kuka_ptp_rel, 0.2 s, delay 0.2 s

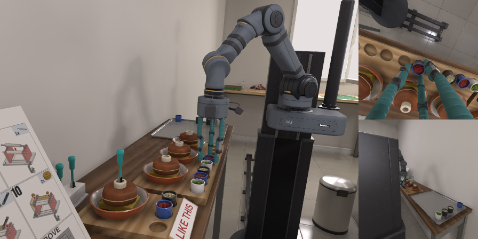R joints 7 44 34 106 -11 47 -36, 452 -301 47, 1 0 -100, 46 89 1, 45. Torso joints 749. Base. Camera 1304 -192 359, -94 -24 -22, -26 96 5

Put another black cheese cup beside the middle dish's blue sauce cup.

PTP_REL {A1 2.36, A2 2.56, A3 -5.42, A4 4.44, A5 -0.31, A6 1.50, A7 -5.49}
GRIP(54.2)
